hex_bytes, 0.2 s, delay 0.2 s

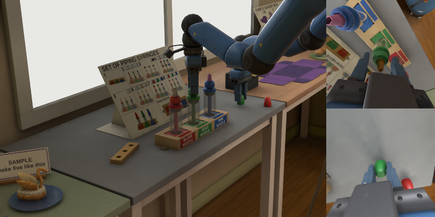R 300 655 2009, 1 100 -1, 66 0 75, 28. L 89 521 1728, 0 100 1, 5 1 -100, 53. Base. Camera 1554, -1 33 95, 100 3 0

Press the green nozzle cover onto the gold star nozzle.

7F37C05557F78137B6FFF8A386E7488D07D47A9701800800800
